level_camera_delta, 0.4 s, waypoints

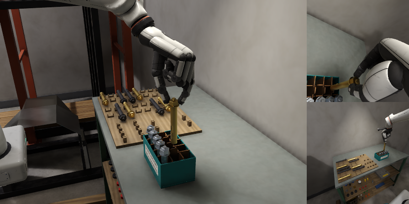R 48 298 721, -3 98 -20, 98 -1 -21, 7, tips 22 48 176, 23 88 178, 9 64 89, -14 61 79, -31 60 72. Base. Camera 553, -1 40 92, 100 3 0

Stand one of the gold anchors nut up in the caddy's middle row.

R508499465499500499493t501512497i502487496m500499500r500500500l501500500 B500500500
